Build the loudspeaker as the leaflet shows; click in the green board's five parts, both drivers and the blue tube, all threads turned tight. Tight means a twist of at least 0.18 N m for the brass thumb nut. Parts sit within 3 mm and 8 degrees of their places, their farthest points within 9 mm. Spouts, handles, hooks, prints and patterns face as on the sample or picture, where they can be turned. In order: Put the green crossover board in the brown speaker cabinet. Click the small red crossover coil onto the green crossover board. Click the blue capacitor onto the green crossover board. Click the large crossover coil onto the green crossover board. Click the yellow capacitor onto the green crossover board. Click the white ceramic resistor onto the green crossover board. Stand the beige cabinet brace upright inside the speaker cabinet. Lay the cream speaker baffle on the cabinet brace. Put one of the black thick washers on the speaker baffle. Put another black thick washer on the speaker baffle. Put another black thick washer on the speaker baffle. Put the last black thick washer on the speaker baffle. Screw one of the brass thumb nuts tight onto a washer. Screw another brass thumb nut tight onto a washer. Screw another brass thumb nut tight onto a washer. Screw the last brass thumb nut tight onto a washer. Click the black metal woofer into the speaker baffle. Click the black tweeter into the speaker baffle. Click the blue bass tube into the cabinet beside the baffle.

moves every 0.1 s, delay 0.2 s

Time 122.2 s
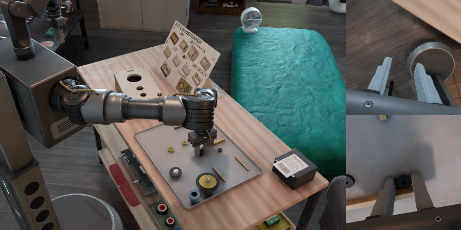C540 R531771512500600500413500451026e521671460 L359712646500600500573500431036e299633640

hold
R500499499500500500492
R500492500
R500485500
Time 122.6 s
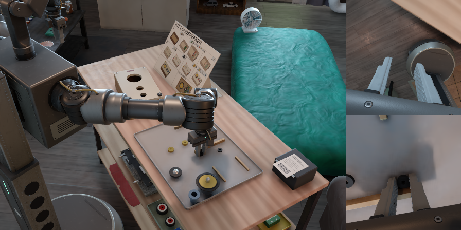C540 R531771512500600500413500451020e521671460 L359712646500600500573500431036e299633640

R500482501
R500484500
R500490500
hold
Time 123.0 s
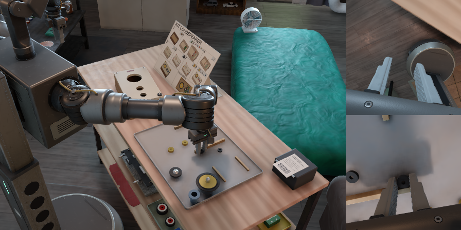C540 R532767512500600500413500451020e521669459 L359712646500600500573500431036e299633640

hold
R500500500
hold
R496498504
R490495513
